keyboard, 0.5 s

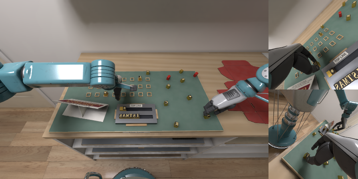R 331 453 230, 0 100 0, -99 0 -12, 18, tips 15 24 125, 15 71 126, 7 43 74. L -73 434 311, 0 99 -13, 1 -13 -99, 6, tips 15 -31 124, 16 -58 126, 6 -44 64. Base. Head 0 52. Camera 520, 0 78 62, 100 0 0

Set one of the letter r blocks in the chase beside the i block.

R> x1 L> d93 f5 s65 k3 x6
